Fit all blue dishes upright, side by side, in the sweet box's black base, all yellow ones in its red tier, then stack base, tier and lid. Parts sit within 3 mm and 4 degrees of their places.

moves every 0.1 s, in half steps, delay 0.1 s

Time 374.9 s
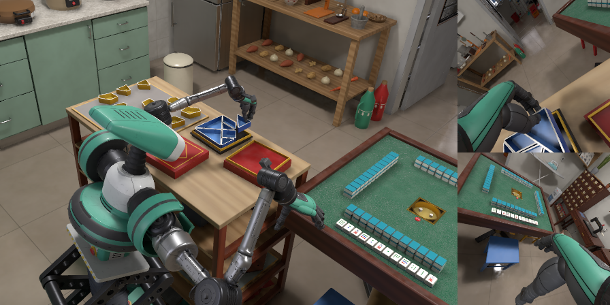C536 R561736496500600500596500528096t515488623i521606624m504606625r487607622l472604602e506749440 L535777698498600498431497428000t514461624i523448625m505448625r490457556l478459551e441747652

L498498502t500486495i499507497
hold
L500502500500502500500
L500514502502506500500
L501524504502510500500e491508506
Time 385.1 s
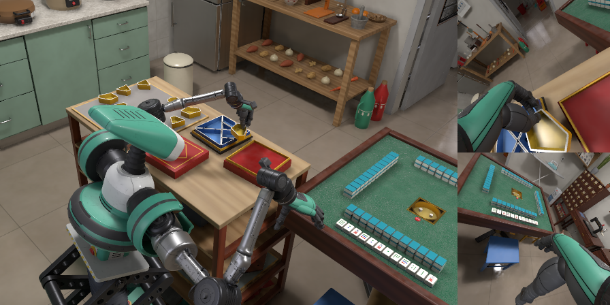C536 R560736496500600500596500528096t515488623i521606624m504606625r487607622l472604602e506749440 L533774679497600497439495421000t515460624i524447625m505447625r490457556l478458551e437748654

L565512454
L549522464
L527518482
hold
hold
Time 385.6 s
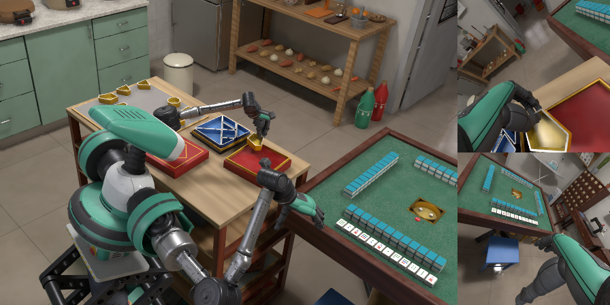C536 R561736496500600500596500528096t515488623i521606624m504606625r487607622l472604602e506749440 L549778668497600496439495421000t515460624i524447625m505447625r490457556l478458551e451747644

hold
L502504502498506498500
L505508505496512499500
L503512505
L498512502498504500500
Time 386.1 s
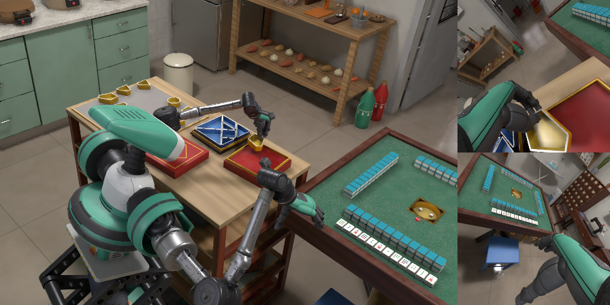C536 R560736496500600500596500528096t515488623i521606624m504606625r487607622l472604602e506749440 L549779668497600495436494424000t515460624i524447625m505447625r490457556l478458551e451748644

L498516500e495502505
L500516500
L500518502
L499518504
L499512504
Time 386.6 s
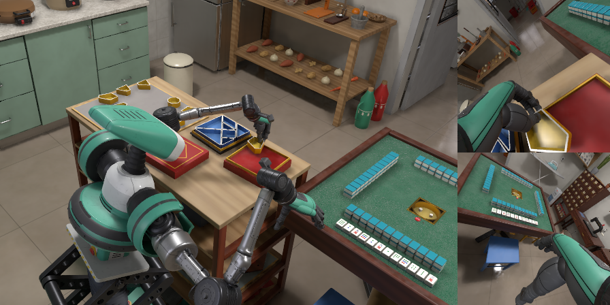C536 R560736496500600500596500528096t515488623i521606624m504606625r487607622l472604602e506749440 L549783669497600494434494425000t515460624i524447625m505447625r490457556l478458551e450749645

hold
hold
Li497508497
Lt500488496i498506497m500506497
Lt500496499i500502499m500502499
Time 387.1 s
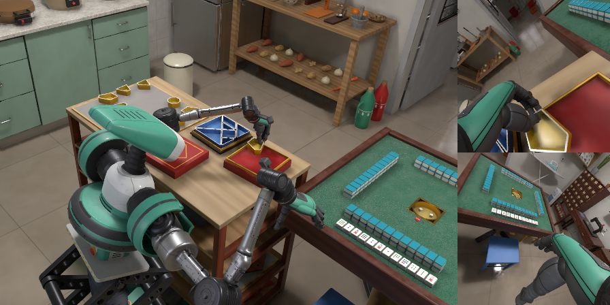C536 R560736496500600500596500528096t515488623i521606624m504606625r487607622l472604602e506749440 L549785669497600494434494425000t515460624i523447625m505447625r490457556l478458551e450750645

Lt500501500i501499500m500499500
Lm500498500
Lt500502500i500498500m500498500
Lt500502500i500497500m500498500
Lt500505500i500494500m500494500r500501501l500501501
Lr500501502
Lr500502506l500501504
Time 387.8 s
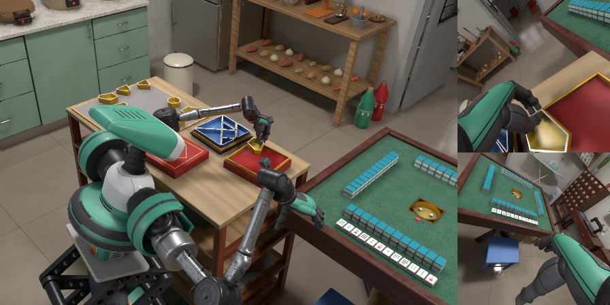C536 R560736496500600500596500528096t515488623i521606624m504606625r487607622l472604602e506749440 L549785669497600494434494425006t514464624i524443625m506443625r490457556l478459551e450750645

Lr500501504
L498494500m501499500r500501507l501501506
L495474503
L485452507502500500500r500501504l501501504
L458454524502496500500
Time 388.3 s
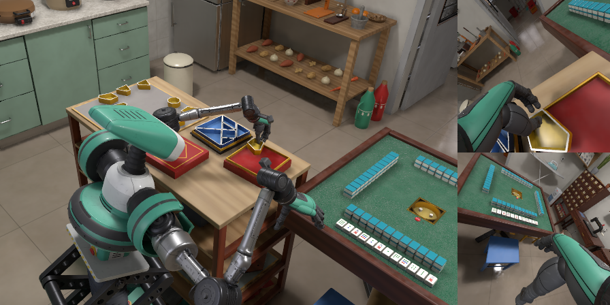C536 R561736496500600500596500528096t515488623i521606624m504606625r487607622l472604602e506749440 L549783669497600494434494425013t515467624i524439625m506439625r490459564l479460557e450749645

L427472541502494500500
L408488556503492497500e413506561
L403498559503492497500e406508556
L400502558502492498500e408510548
L402504557502492498500e408512538
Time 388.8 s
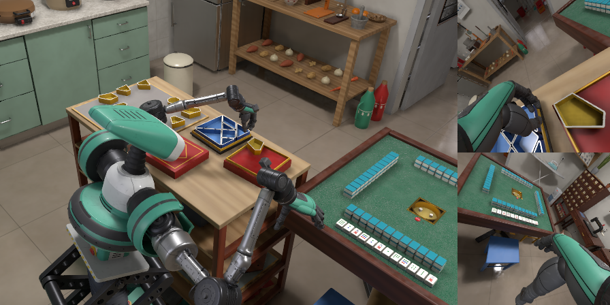C536 R560736496500600500596500528096t515488623i521606624m504606625r487607622l472604602e506749440 L531776680499600498438498421013t515467624i524439625m507438625r490460566l479461559e434749656

L402502557504492499500
L400502558504492499500
L400504558502492500500
L403502559502492500500
L402502557504492499500
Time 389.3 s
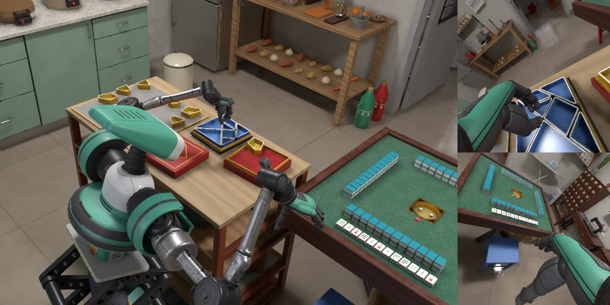C536 R560736496500600500596500528096t515488623i521606624m504606625r487607622l472604602e506749440 L506777695501600501444501417013t515467624i524439625m507438625r490460566l479461559e409752664

L402502557503490497500
L400502558503490497500e417496495
L402500557504492499500e417494488
L402502557504492499500
L402502557504492499500
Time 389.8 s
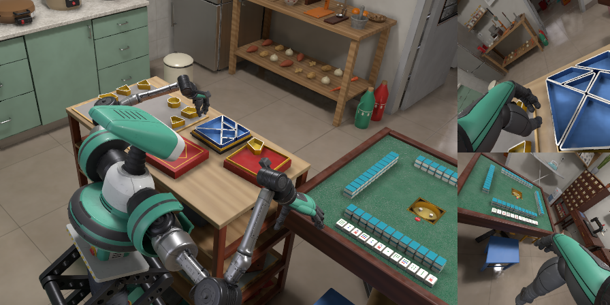C536 R560736496500600500596500528096t515488623i521606624m504606625r487607622l472604602e506749440 L481778710503600505451506413013t515467624i524439625m507438625r490460566l479461559e387752663

L402502557504492499500
L402502557504492499500
L402502557503492497500
L402502557503492497500
L402500557504490499500
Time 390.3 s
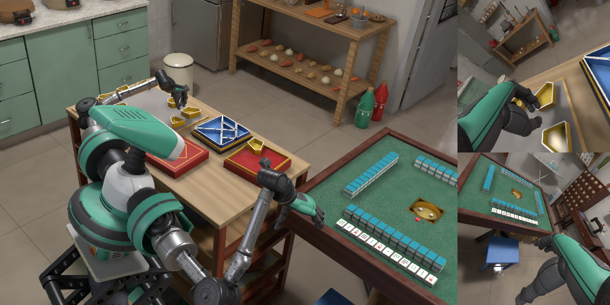C536 R560736496500600500596500528096t515488623i521606624m504606625r487607622l472604602e506749440 L455778725504600508457509410013t515467624i524439625m507438625r490460566l479461559e371752657

L402502557504490499500
L402502557506492499500
L402502555506492499500
L402502555504492499500
L404502557504492499500
